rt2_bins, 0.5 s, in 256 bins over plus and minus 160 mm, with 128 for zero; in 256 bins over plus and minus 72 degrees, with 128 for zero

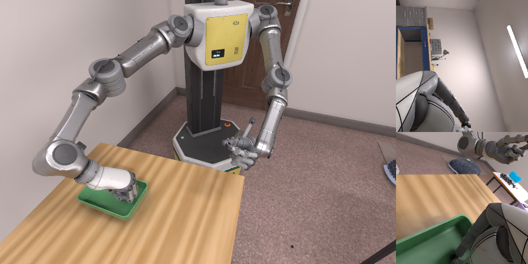R 606 -602 718, 2 -1 -100, 28 96 0, 0, tips 17 39 133, 17 61 134, 7 47 74, -11 45 66. L 700 -312 904, 6 -79 62, -100 -7 0, 0, tips 16 -38 134, 19 -60 134, 7 -49 68, -11 -47 60. Camera 1016 -536 1273, -70 30 -64, 40 92 -1

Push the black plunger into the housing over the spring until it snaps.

0 128 128 133 128 128 128 255 128 128 129 128 128 128 128 128 133 128 128 132 128 128 128 128 128 128 255 128 128 128 128 128 128 128 128 128 128 128 128
